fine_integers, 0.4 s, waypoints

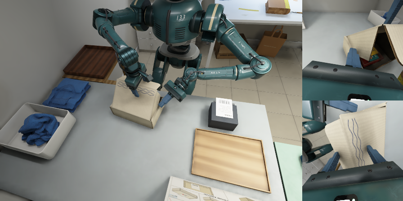R 485 -13 175, -18 1 -98, 98 -2 -18, 85. L 499 100 102, 79 -45 -42, -49 -87 2, 0. Base. Camera 914 293 734, -52 -32 -79, -42 91 -9
48473,-1256,17494,-21417,-21027,1886,8456,49948,9965,10155,23512,-6008,14944,0,0,0,0

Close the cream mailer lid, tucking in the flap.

48507,-1283,17420,-21423,-21044,1875,8437,50004,9280,8250,23520,-5998,14956,12,4,5,3
